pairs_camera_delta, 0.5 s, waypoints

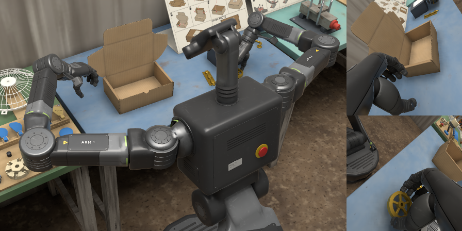R 263 -182 1892, -8 71 70, -71 45 -54, 51, tips 15 8 124, 21 75 126, 4 75 125, -12 68 122, -28 70 109. L -302 -95 1605, 7 61 79, -58 67 -46, 50, tips 15 -14 124, 21 -79 125, 4 -80 126, -12 -79 122, -27 -82 109. Base. Camera 1211, 3 -72 -69

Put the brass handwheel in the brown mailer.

R: position x=-39 y=-19 z=-54 rotation rx=+0.1 ry=+1.5 rz=+1.3 grip=-15 thumb thumb_x=+1 thumb_y=+17 thumb_z=-1 index index_x=+0 index_y=-8 index_z=-1 middle middle_x=+0 middle_y=-5 middle_z=-1 ring ring_x=+0 ring_y=+1 ring_z=+0 little little_x=+0 little_y=+0 little_z=+0 | L: position x=+1 y=+0 z=+0 grip=+1 thumb thumb_x=+0 thumb_y=+0 thumb_z=+0 index index_x=+0 index_y=+0 index_z=+1 middle middle_x=+0 middle_y=+0 middle_z=+0 ring ring_x=+0 ring_y=+0 ring_z=+0 little little_x=+0 little_y=+0 little_z=+0 | base forward=+0 left=+0 turn_left=+0.0
